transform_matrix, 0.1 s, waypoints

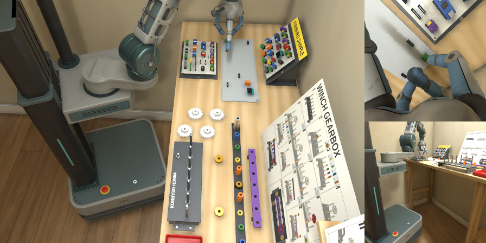R 619 99 864, 0 0 -100, 36 93 0, 84, tips 0 -126 136, 20 0 157, 0 -23 110, -20 0 157. Base. Camera 114 -912 1725, 17 57 -81, 96 -29 -1
matrix: -0.934 0.358 0.001 0.619 0.358 0.934 0.001 0.099 -0.001 0.002 -1.000 0.864; gripper: 0.084; thumb: 0.000 -0.126 0.136; index: 0.020 0.000 0.157; middle: 0.000 -0.023 0.110; ring: -0.020 0.000 0.157
base: 0.000 0.000 0.000

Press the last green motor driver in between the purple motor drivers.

matrix: -0.933 0.359 0.003 0.620 0.359 0.933 0.001 0.099 -0.002 0.002 -1.000 0.836; gripper: 0.085; index: 0.021 0.000 0.157; middle: 0.000 -0.023 0.109; ring: -0.021 0.000 0.157
base: 0.001 0.000 0.000
